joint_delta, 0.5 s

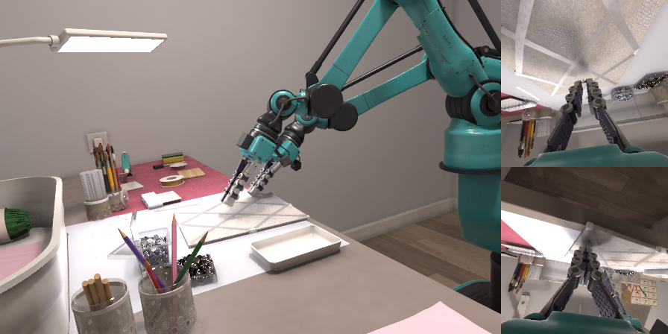R joints -67 73 111 30 48 -41, 295 704 31, -9 76 -64, -99 -11 1, 0. L joints 71 32 140 -14 53 22, 202 813 58, 2 63 -78, -100 3 0, 9. Torso joints 22. Camera -610 1096 322, 90 -38 -22, -41 -90 -11

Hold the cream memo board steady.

R501503502500500500500 L519502551575483378499
